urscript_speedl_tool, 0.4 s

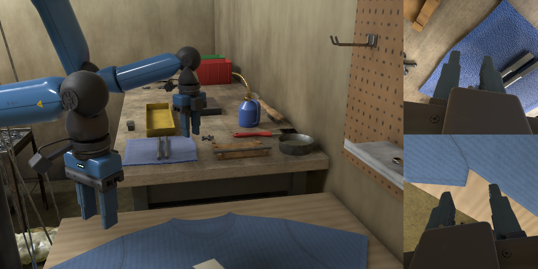R -195 358 592, -2 100 1, 82 2 -57, 44. L -45 381 1108, 0 100 0, -79 0 -62, 27. Base. Camera 450, -1 33 94, 100 3 0

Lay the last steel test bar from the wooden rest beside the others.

speedl(in_tool([0.000, 0.000, 0.000, 0.00, 0.00, 0.00]), a=5) # right
rq_move(135) # right
speedl(in_tool([0.092, -0.062, -0.002, 0.00, 0.00, -0.71]), a=5) # left
rq_move(182) # left
set_base([0.000, 0.000, 0.000])
